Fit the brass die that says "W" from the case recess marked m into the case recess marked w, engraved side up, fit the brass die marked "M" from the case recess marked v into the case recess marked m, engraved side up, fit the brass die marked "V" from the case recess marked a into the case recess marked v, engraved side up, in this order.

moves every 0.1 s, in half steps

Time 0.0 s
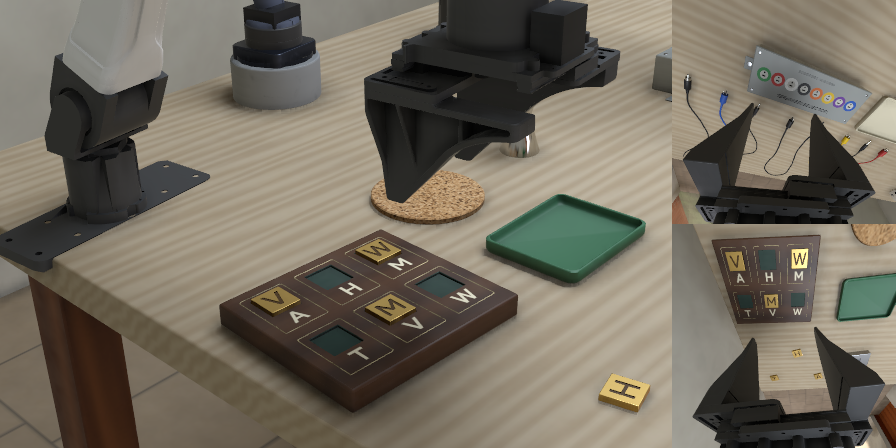C528 R511568394500600500561500579075 L602568511500600500561500579075

R500500500500500500488
R498508509500502500500
R495520522500504500470
R486538538500510500500
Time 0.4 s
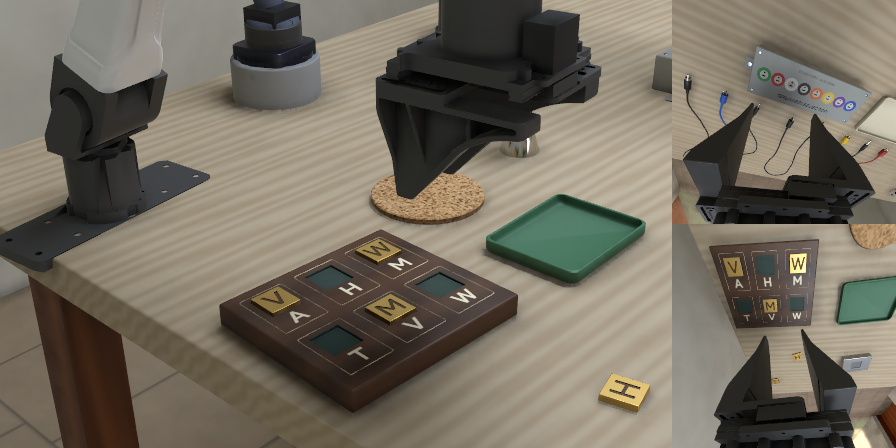C528 R510570396500600500563500577043 L602568511500600500561500579075

R478552556500514502494
R470566568500516502500
R467572573500518502500
R471566564500516500500
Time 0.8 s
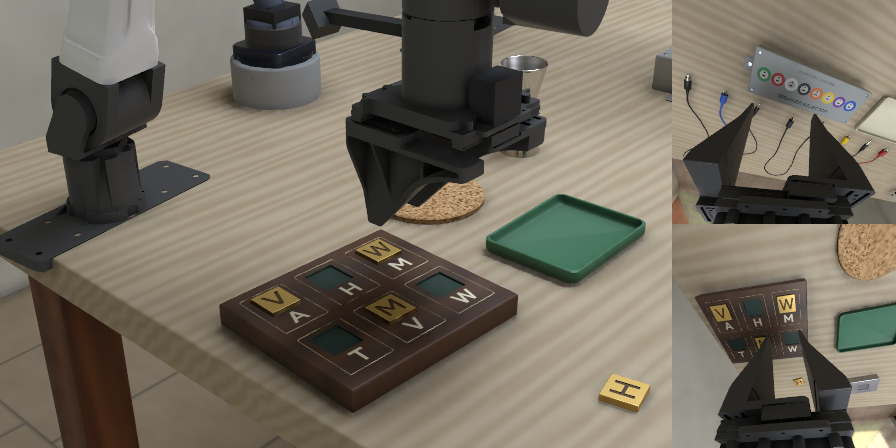C528 R505582408499600501571500571037 L602568511500600500561500579075

R476550548500512500500
R484532528500508500500
R490518512
R498510502
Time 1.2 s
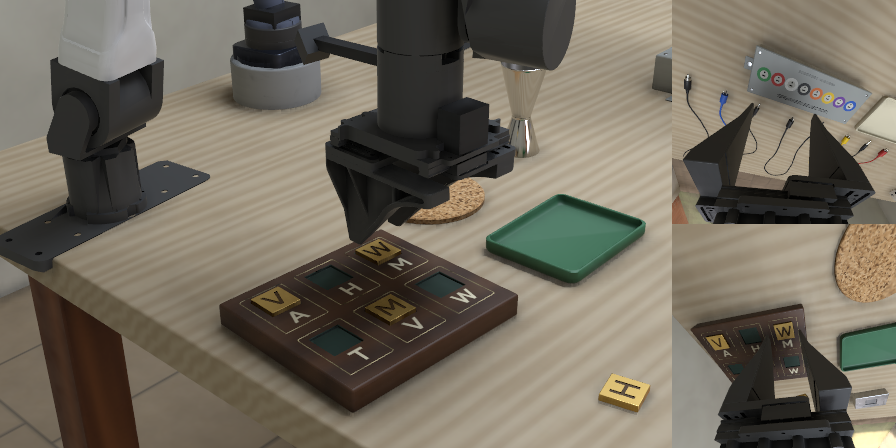C528 R502588413499600501574500568037 L602568511500600500561500579075

R500504502
hold
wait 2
R502512500
R502522498
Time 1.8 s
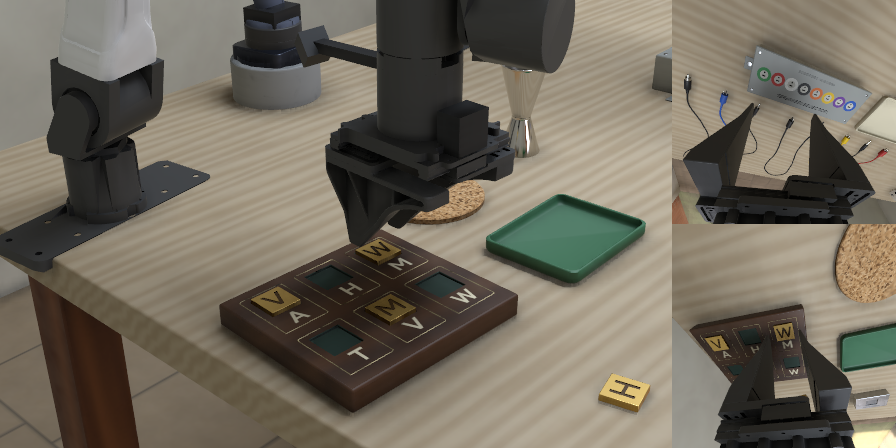C528 R502589413499600501574500568037 L602568511500600500561500579075

R502524500
R502518500
R500510500
hold
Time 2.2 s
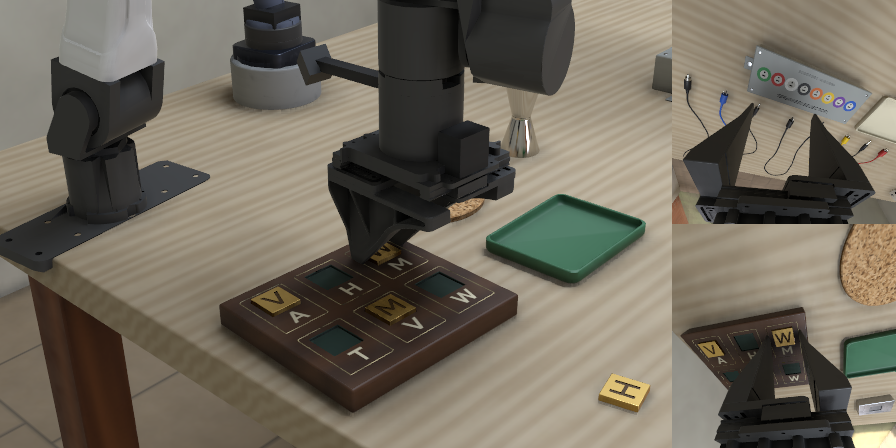C528 R502592413500600501574500568037 L602568511500600500561500579075

R500504500500500500483
hold
R500504500500500502500
R500504500
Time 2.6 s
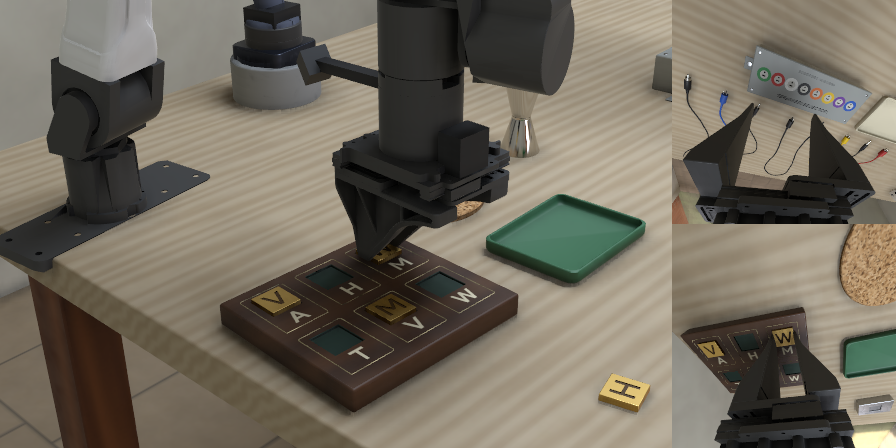C528 R502592413499600501574500568024 L602568511500600500561500579075

hold
R500504500500500500494
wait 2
R500494500
R502484498
R513474485500502498500
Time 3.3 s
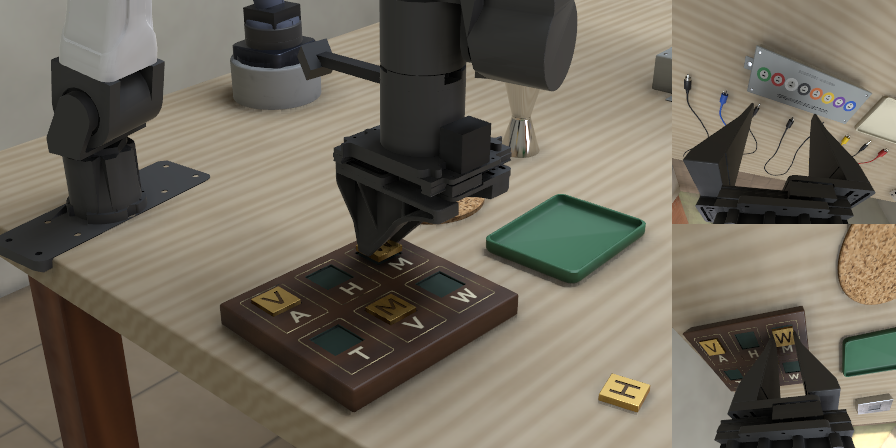C528 R503591413499600501574500567024 L602568511500600500561500579075

R528472471499502494500
R550482456500500490500
R562494449501500487500
R559504452501500487500
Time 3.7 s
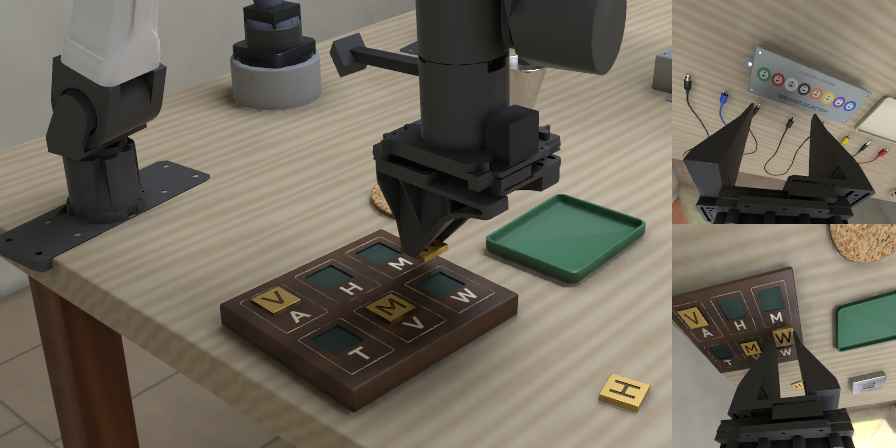C528 R512588405506600501574495567024 L602568511500600500561500579075

R545508461500500490500
R521510477
R504508489
R495506495
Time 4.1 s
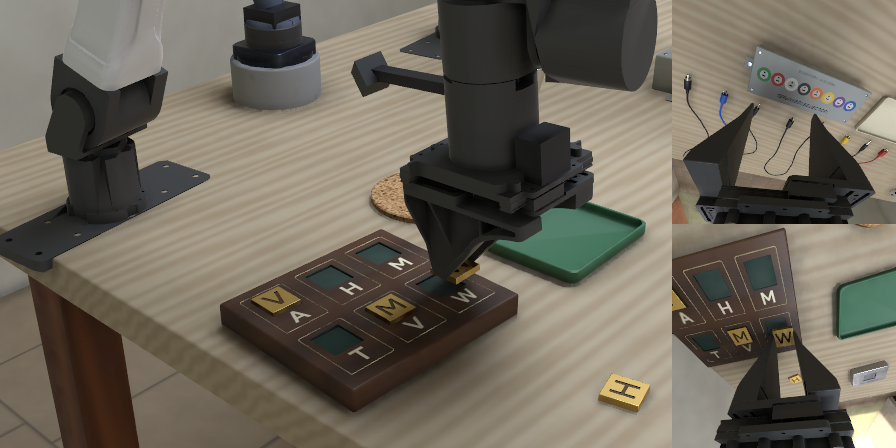C528 R515589401509600501574493567024 L602568511500600500561500579075

R493508497
hold
hold
hold
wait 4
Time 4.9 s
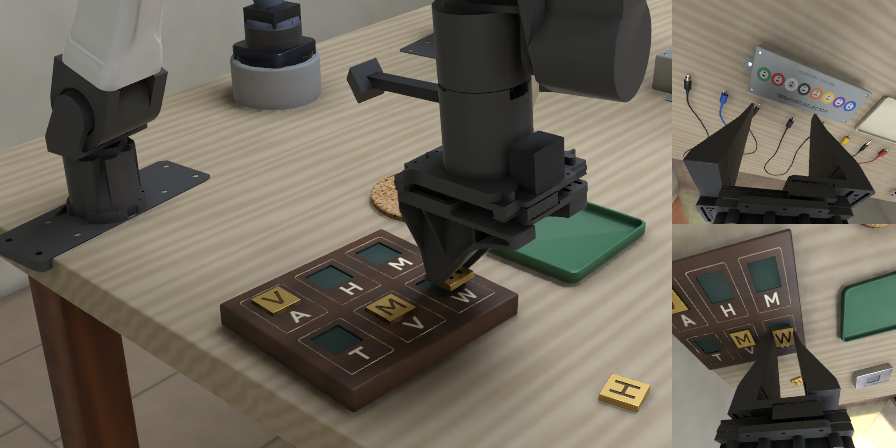C528 R514590400509600501574493567024 L602568511500600500561500579075

R499500504500498498500
R497502507500496498500
R495504505
R495506503
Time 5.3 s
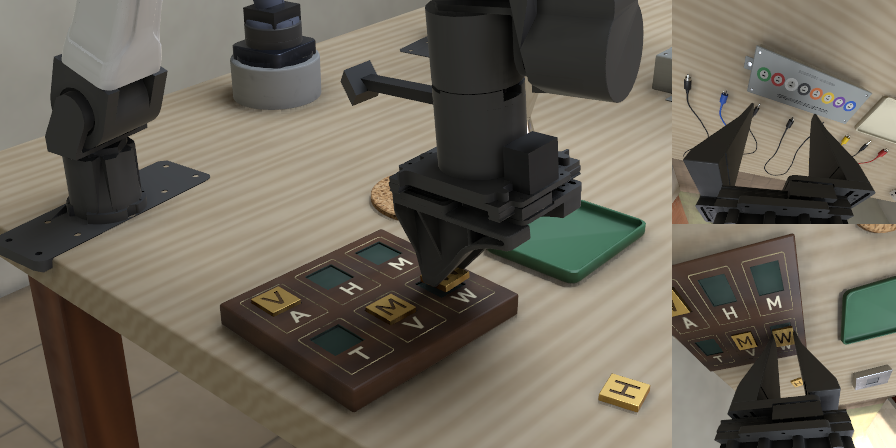C528 R514591401509600501573493568024 L602568511500600500561500579075

R493506504
R492504502
R494504501501500504500
R495506503500500510500
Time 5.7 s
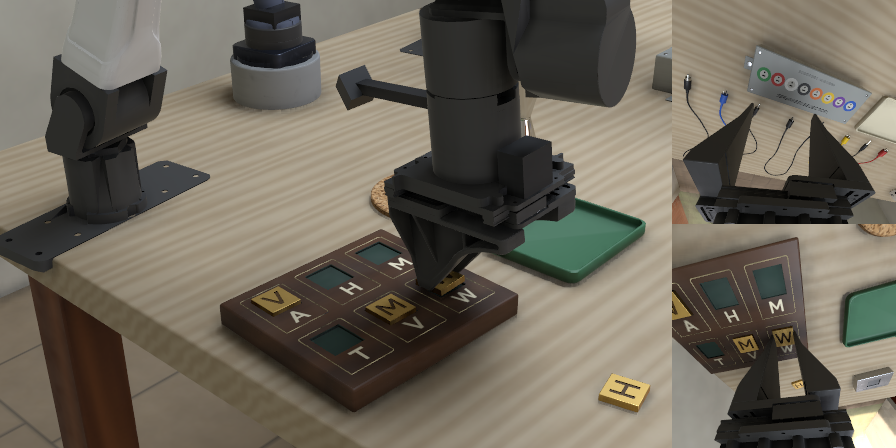C528 R513592401508600500573494568024 L602568511500600500561500579075

R497506503501500514500
R498506502499500515500
R498504502499500513500
R498504502499500506500
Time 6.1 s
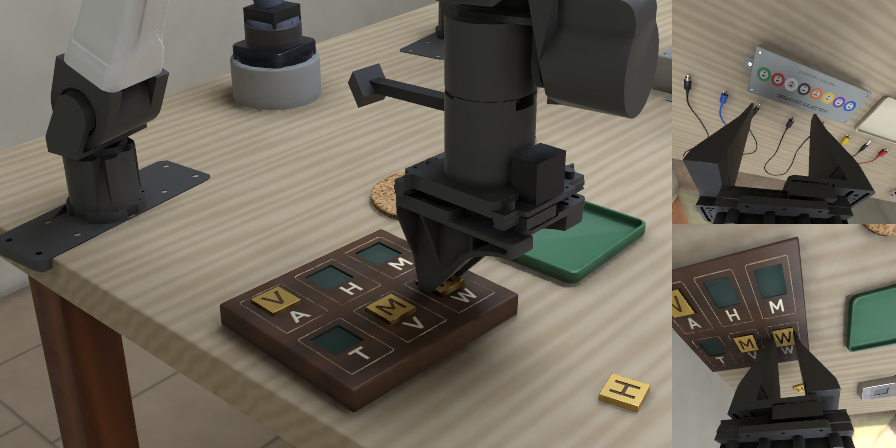C528 R513592401501600499573500568024 L602568511500600500561500579075

hold
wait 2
R498500502500500502510
R498498500
R498498500
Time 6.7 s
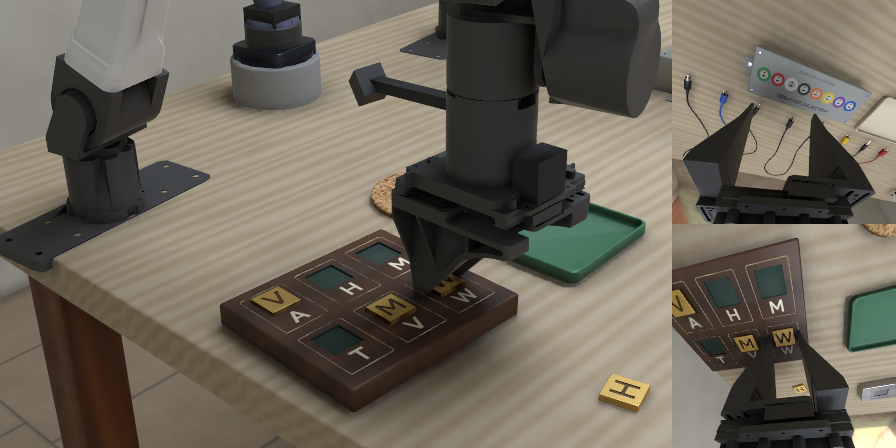C528 R513592401500600499573500568034 L602568511500600500561500579075

R500498500
R500494500
R497486497
R482478482502502500500
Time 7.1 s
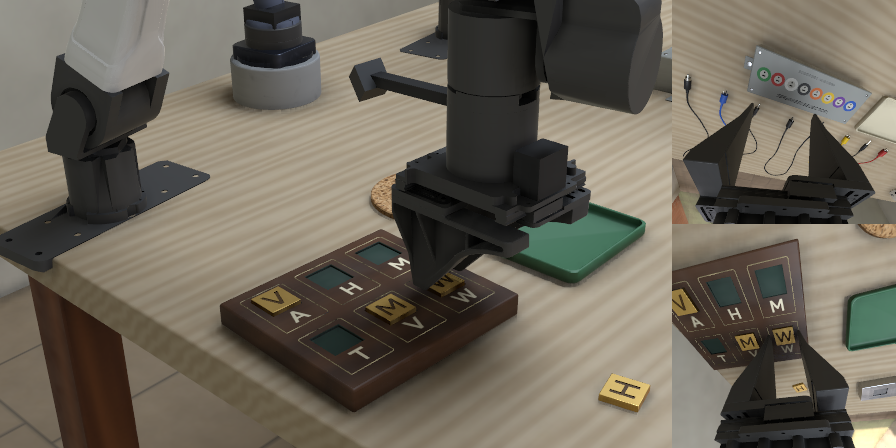C528 R513591401500600500573500568034 L602568511500600500561500579075

R465474465502502500503
R455486455504500499500
R456502457
R471508472502500500500
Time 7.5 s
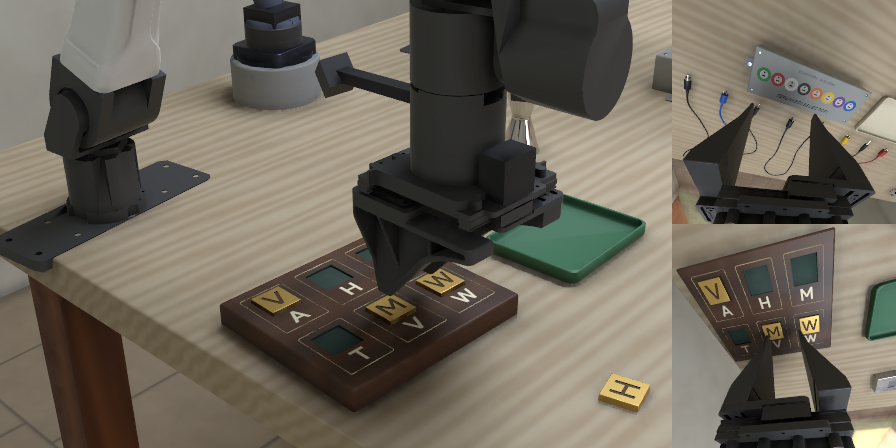C528 R506588394501600501574499568037 L602568511500600500561500579075

R487508487
R498504498
hold
hold
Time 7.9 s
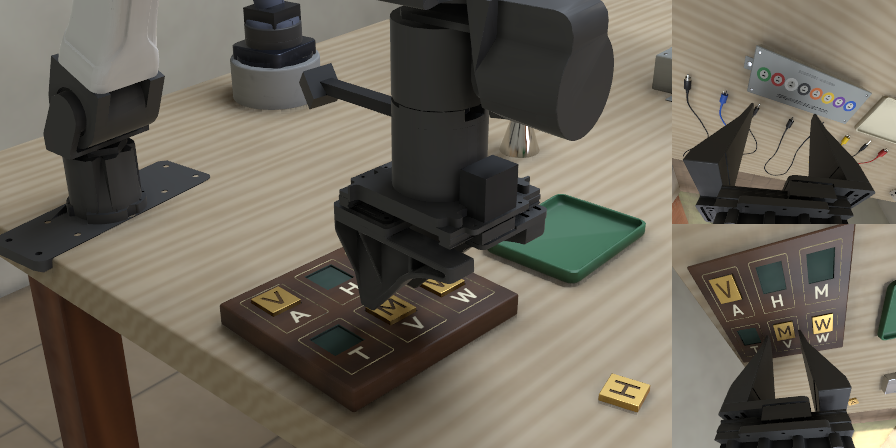C528 R504589392500600502574499567037 L602568511500600500561500579075

R500502500
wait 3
R503508503
R505514505500498500500
R503516505
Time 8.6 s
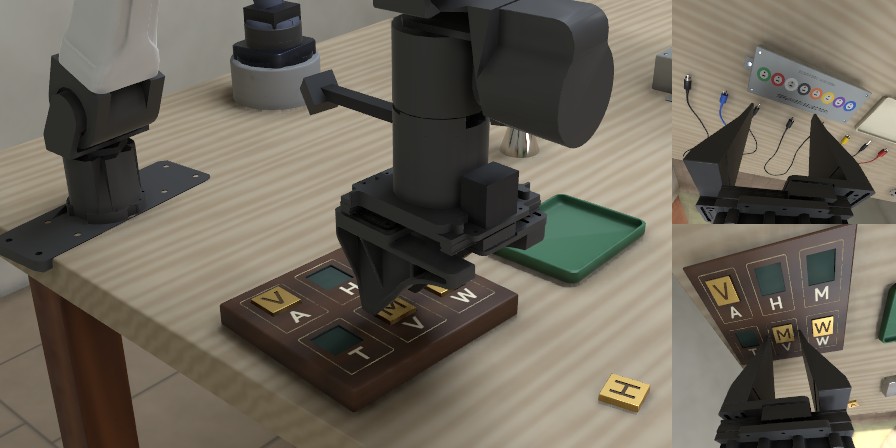C528 R504591393500600501574499568037 L602568511500600500561500579075

R503516503
hold
R500506500
R500502500500500500483
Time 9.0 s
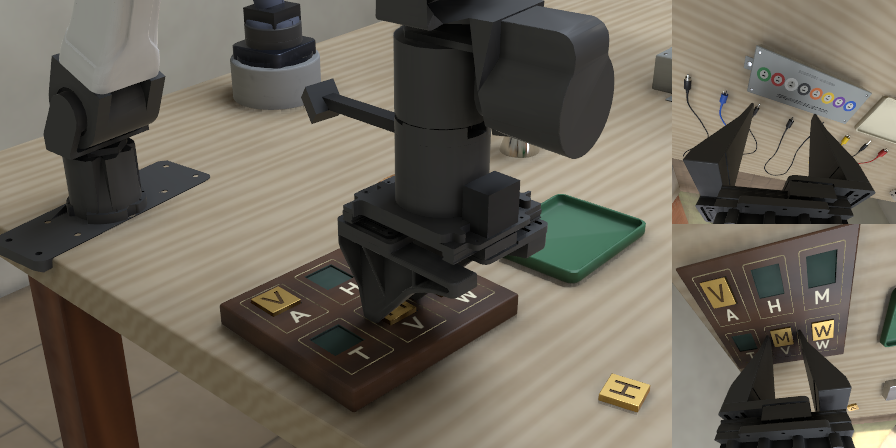C528 R504592393500600501573499568035 L602568511500600500561500579075

hold
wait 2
R502502502502500500494
hold
hold
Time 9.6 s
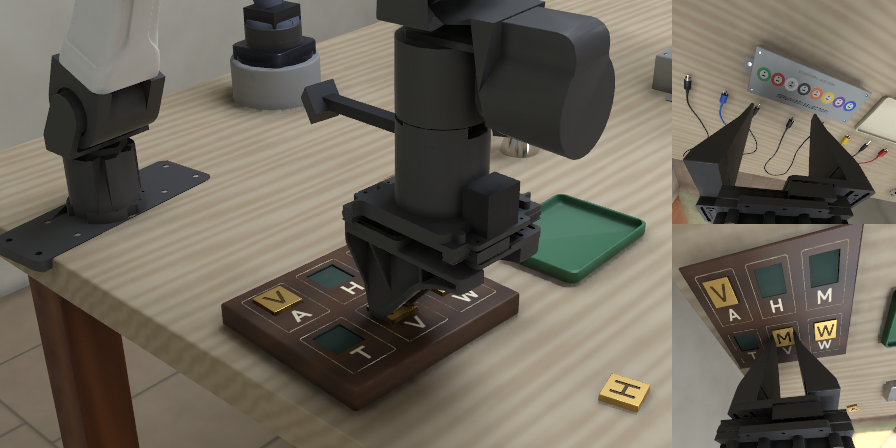C528 R504592393500600502573499568024 L602568511500600500561500579075

R502494500
R503484503
R502474518498500498500
R498472535494500499500
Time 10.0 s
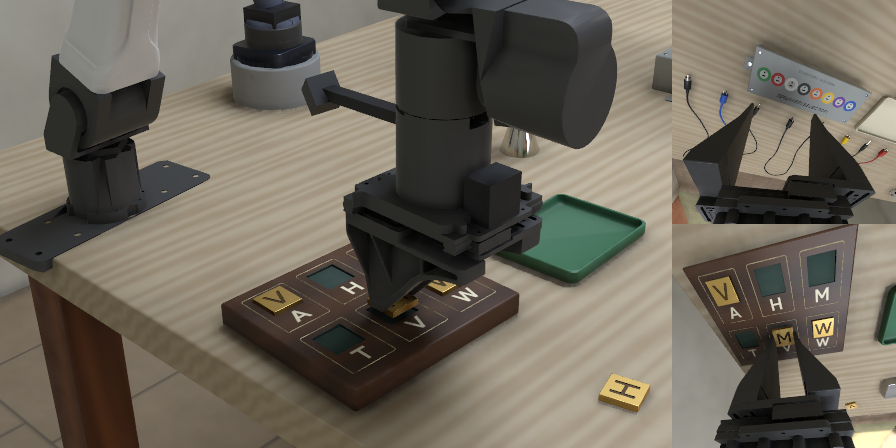C528 R504590394500600501573499568024 L602568511500600500561500579075

R493480559490500500500
R490492574488500503500
R489502570488500503500
R492508555490500500500
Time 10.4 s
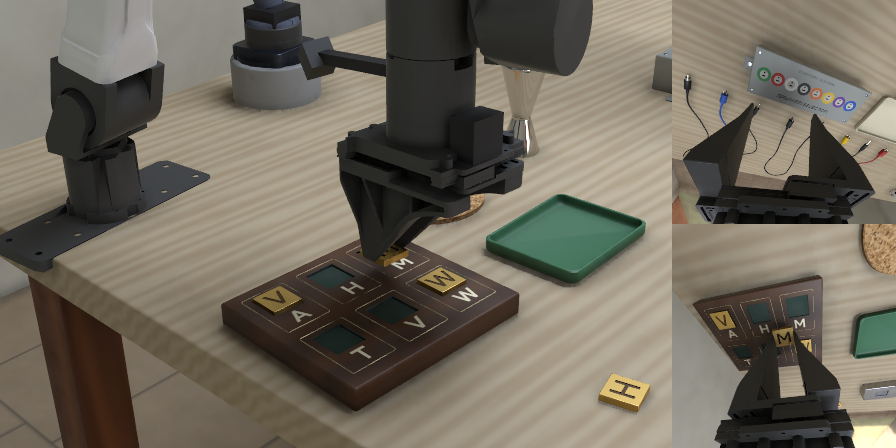C528 R503588406499600494573505568024 L602568511500600500561500579075

R496510536
R498510521
R503508512
R502506508
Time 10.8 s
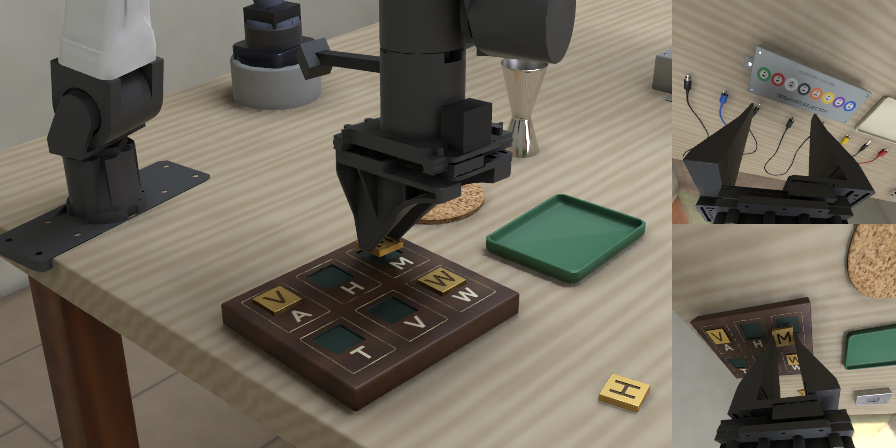C528 R503589411499600492573506568024 L602568511500600500561500579075

hold
hold
hold
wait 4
R500504502
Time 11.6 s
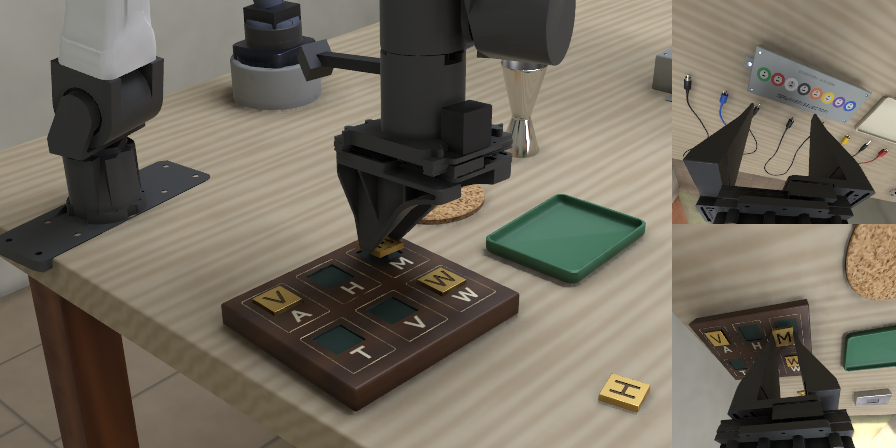C528 R503590412499600492573506568024 L602568511500600500561500579075

R499506504
R499506506
R500506508
R502506508
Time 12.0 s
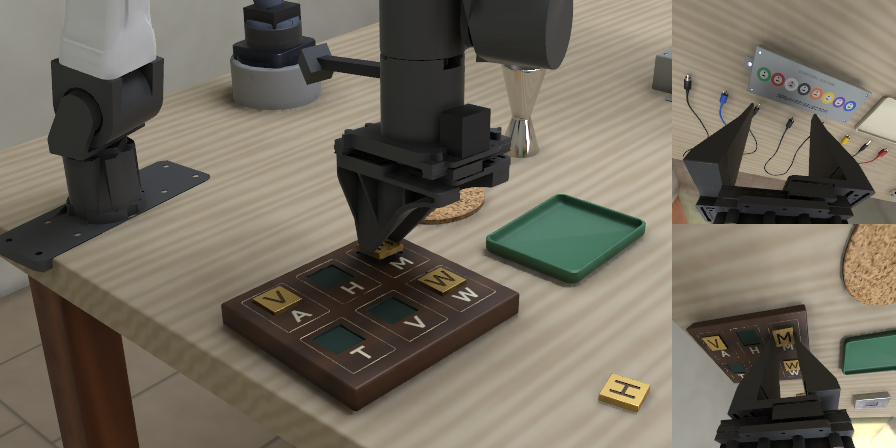C528 R503591413499600492573506568024 L602568511500600500561500579075

R499506506
R501506504502500500500
R501508504508500500500
R500508502514502499500
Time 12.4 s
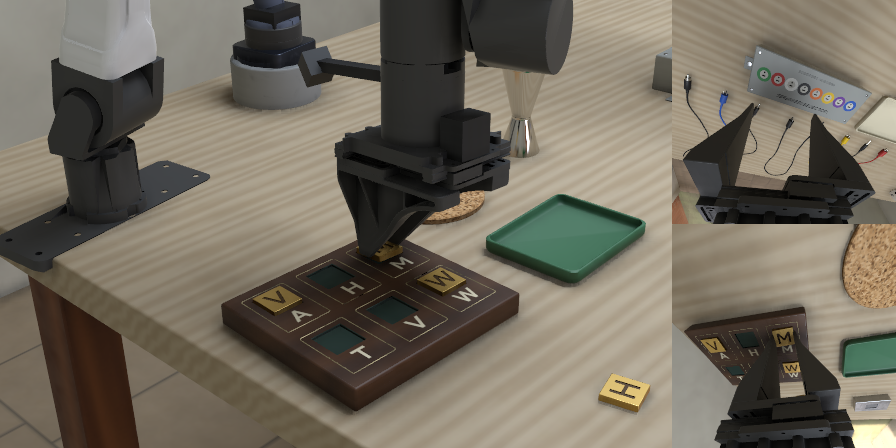C528 R503592413499600494573505568024 L602568511500600500561500579075

R500506502516502497500
R500506502
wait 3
R500504500502500500500
hold
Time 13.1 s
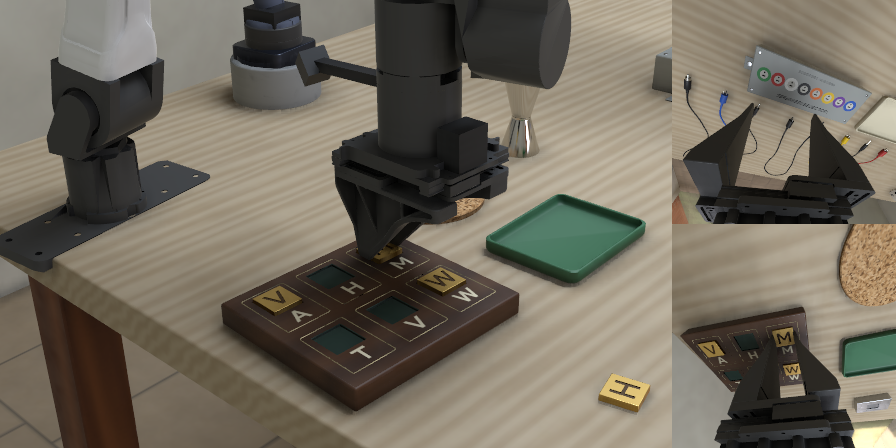C528 R503592413501600500573499568024 L602568511500600500561500579075

hold
R500502502500500500510
R500500502
R500498502502500500500
R502498502
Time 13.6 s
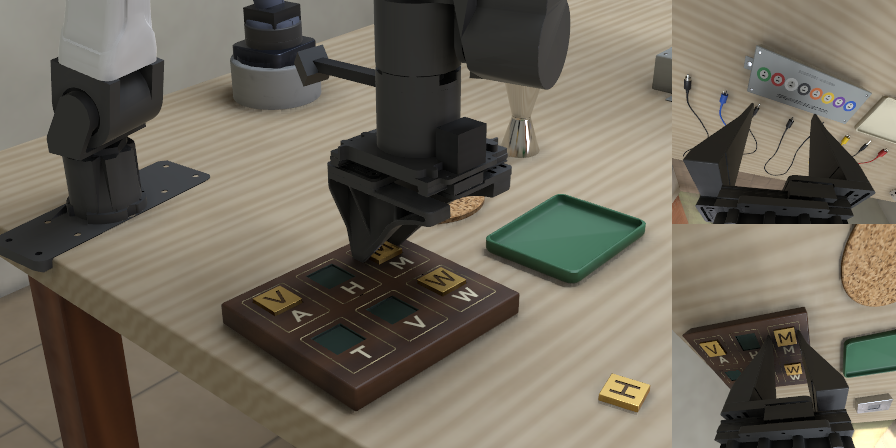C528 R502592413500600500573500568034 L602568511500600500561500579075

R502492502
R500486500
R490478490
R477476479502502500503
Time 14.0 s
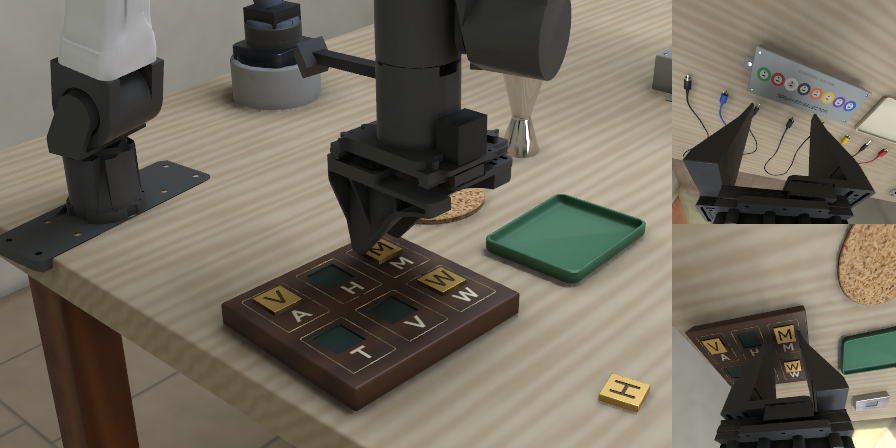C528 R502590413501600500573500568034 L602568511500600500561500579075

R459482462
R444490449500500502500
R434498441
R434502441502500502500
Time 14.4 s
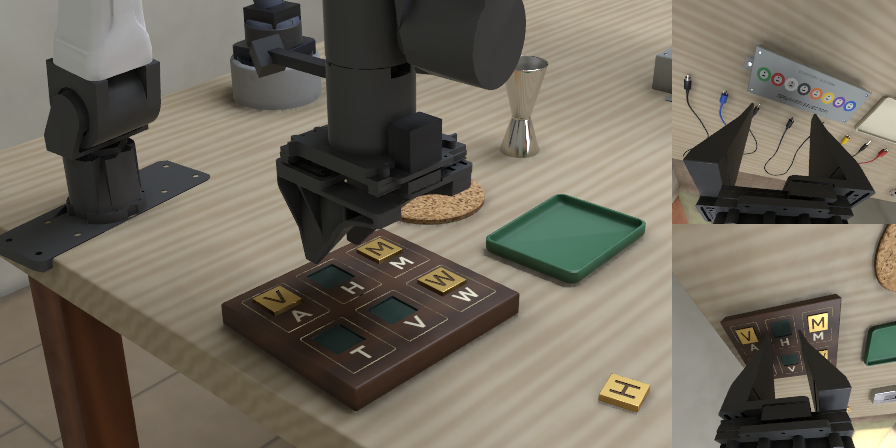C528 R492588404500600500574500567037 L602568511500600500561500579075

R444506451
R459508464
R475510481
R490508494
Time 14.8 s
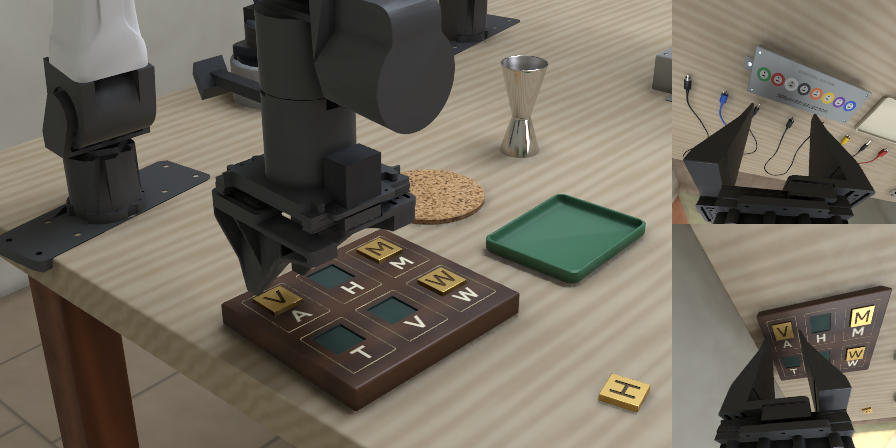C528 R484589397499600501574500567037 L602568511500600500561500579075

hold
hold
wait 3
R504508501500498500500
R507514503
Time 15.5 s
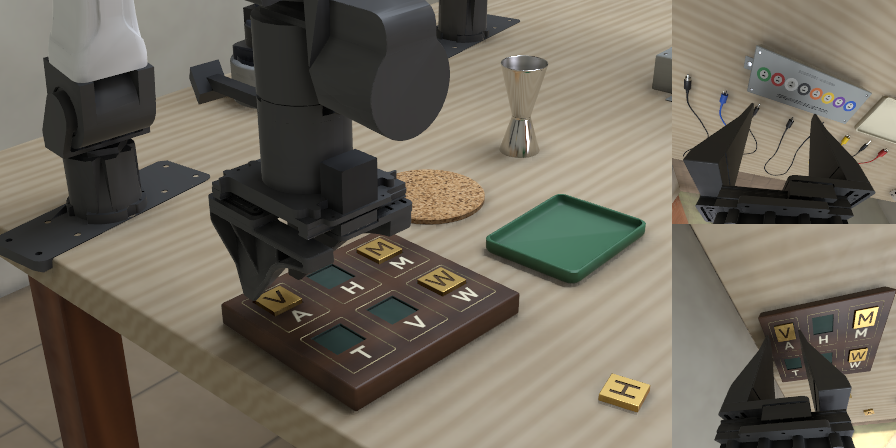C528 R484590397499600501574500567037 L602568511500600500561500579075

R504516501
R502514500
R500510500
hold
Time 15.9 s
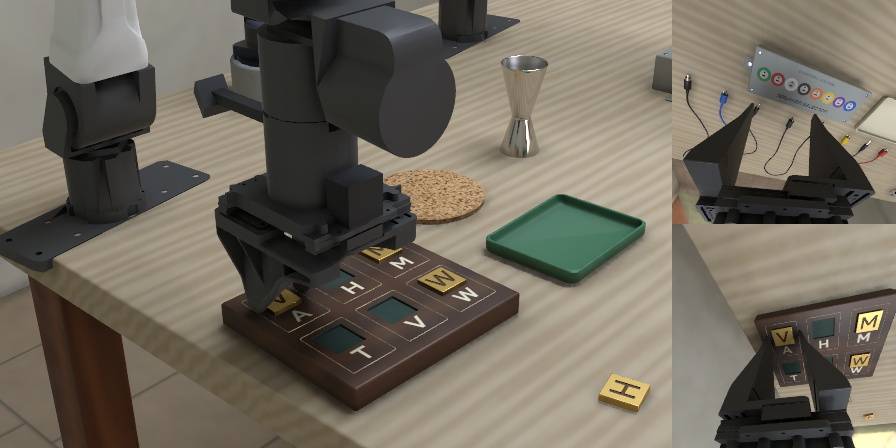C528 R484592397499600501574500568037 L602568511500600500561500579075

R500502502
R500502502500500500483
hold
R500502500
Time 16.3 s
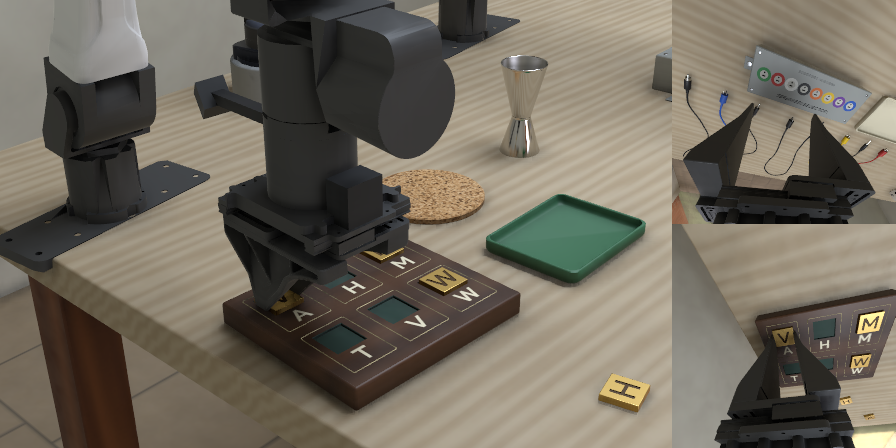C528 R484592397499600501574500567024 L602568511500600500561500579075

hold
hold
R500502500500500500494
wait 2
R502492500
R504484499
R521476493498498500500
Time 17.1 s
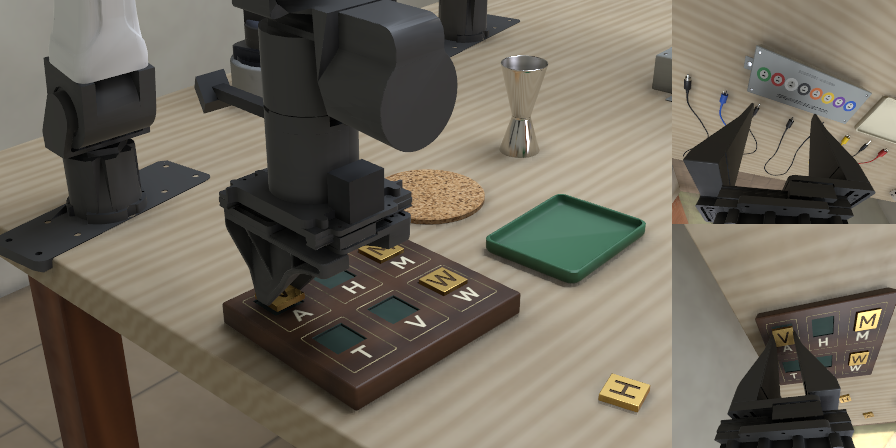C528 R485590397499600501574500568024 L602568511500600500561500579075

R542474487494498499500
R567482477490498500500
R579494470488500501500
R577506470488500503500
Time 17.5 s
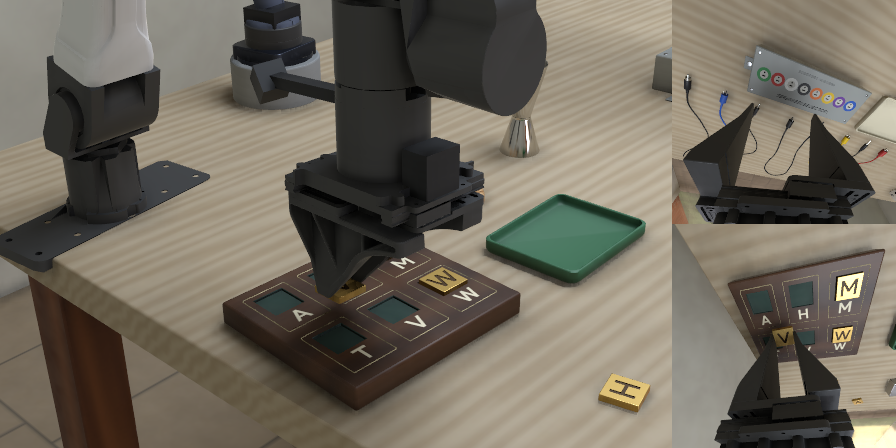C528 R497588392499600494573504568024 L602568511500600500561500579075

R563510478490500502500
R539510489
R520508500
R507506505
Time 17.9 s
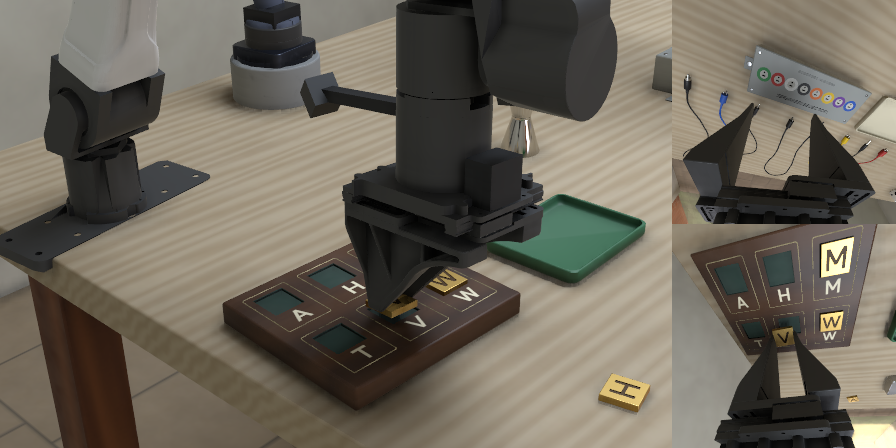C528 R504589391498600492573507568024 L602568511500600500561500579075

R503506505
hold
hold
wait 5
R499502504
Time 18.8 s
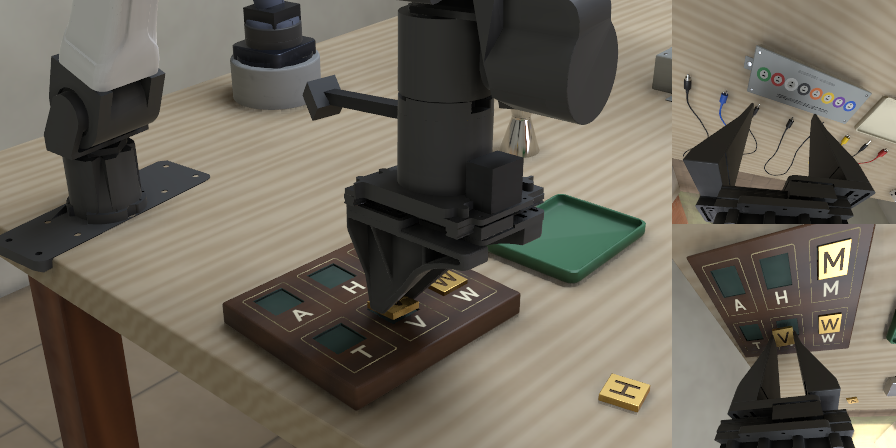C528 R504590391499600492573507568024 L602568511500600500561500579075

R500504508500502500500
R500506508
R500506508
R500504508
